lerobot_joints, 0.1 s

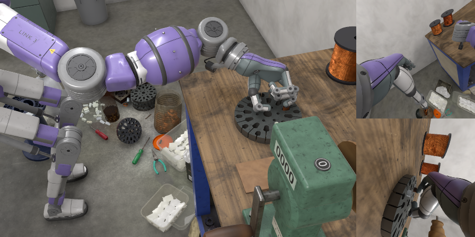R joints 93 39 -51 66 -2 -67 4, 714 -469 30, 4 -87 -49, 100 5 -1, 16, tips 18 25 107, 17 69 107, 7 43 74, -10 40 66. L joints 128 10 -66 110 59 -115 86, 482 -61 202, 0 0 -100, -100 0 0, 96, tips 15 12 123, 21 -106 124, 4 -106 125, -13 -107 122. Torso joints 258. Camera 442 -985 589, 7 70 -71, 98 -18 -8
{"right_j1.pos": 93.1, "right_j2.pos": 39.2, "right_j3.pos": -51.3, "right_j4.pos": 65.6, "right_j5.pos": -2.3, "right_j6.pos": -66.8, "right_j7.pos": 3.8, "right_grip.pos": 16, "right_thumb_x.pos": 17.6, "right_thumb_y.pos": 25.1, "right_thumb_z.pos": 106.7, "right_index_x.pos": 17.3, "right_index_y.pos": 68.5, "right_index_z.pos": 107.4, "right_middle_x.pos": 6.6, "right_middle_y.pos": 43.2, "right_middle_z.pos": 74.5, "right_ring_x.pos": -9.8, "right_ring_y.pos": 40.1, "right_ring_z.pos": 65.6, "left_j1.pos": 127.5, "left_j2.pos": 9.7, "left_j3.pos": -66.0, "left_j4.pos": 110.2, "left_j5.pos": 59.3, "left_j6.pos": -115.1, "left_j7.pos": 85.9, "left_grip.pos": 100, "left_thumb_x.pos": 15.1, "left_thumb_y.pos": 12.0, "left_thumb_z.pos": 123.1, "left_index_x.pos": 21.1, "left_index_y.pos": -105.7, "left_index_z.pos": 124.2, "left_middle_x.pos": 4.0, "left_middle_y.pos": -106.2, "left_middle_z.pos": 125.3, "left_ring_x.pos": -12.5, "left_ring_y.pos": -106.9, "left_ring_z.pos": 121.6, "t1.pos": 258.1}

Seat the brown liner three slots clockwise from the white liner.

{"right_j1.pos": 92.9, "right_j2.pos": 39.0, "right_j3.pos": -51.4, "right_j4.pos": 65.0, "right_j5.pos": -2.5, "right_j6.pos": -66.4, "right_j7.pos": 4.0, "right_grip.pos": 17, "right_thumb_x.pos": 17.6, "right_thumb_y.pos": 25.1, "right_thumb_z.pos": 106.7, "right_index_x.pos": 17.5, "right_index_y.pos": 68.8, "right_index_z.pos": 107.5, "right_middle_x.pos": 6.6, "right_middle_y.pos": 43.2, "right_middle_z.pos": 73.7, "right_ring_x.pos": -9.8, "right_ring_y.pos": 40.1, "right_ring_z.pos": 65.7, "left_j1.pos": 127.5, "left_j2.pos": 9.6, "left_j3.pos": -66.0, "left_j4.pos": 110.0, "left_j5.pos": 59.3, "left_j6.pos": -115.1, "left_j7.pos": 85.8, "left_grip.pos": 100, "left_thumb_x.pos": 15.1, "left_thumb_y.pos": 12.0, "left_thumb_z.pos": 123.1, "left_index_x.pos": 21.1, "left_index_y.pos": -105.7, "left_index_z.pos": 124.2, "left_middle_x.pos": 4.0, "left_middle_y.pos": -106.2, "left_middle_z.pos": 125.3, "left_ring_x.pos": -12.5, "left_ring_y.pos": -106.9, "left_ring_z.pos": 121.6, "t1.pos": 258.1}
